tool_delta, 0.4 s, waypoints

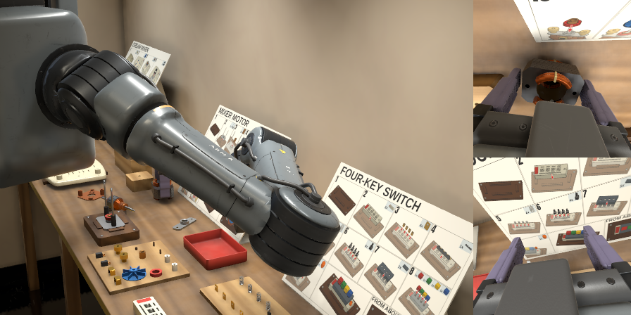R 153 520 1172, 66 65 37, 42 9 -90, 94. L -227 686 1825, 0 100 0, 25 0 -97, 94. Base. Camera 720, 0 31 95, 100 0 0

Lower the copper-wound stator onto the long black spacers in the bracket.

R500500500 L500500500500500500475 B500500500
